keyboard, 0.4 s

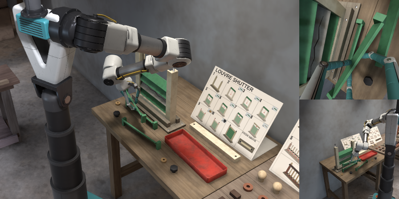R -66 1097 1588, 34 90 28, -85 42 -32, 39, tips 0 3 198, 31 18 199, -33 20 199. Base. Camera 1206, 0 56 83, 100 0 0

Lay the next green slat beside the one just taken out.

> f49 k1 q4 l3 z2
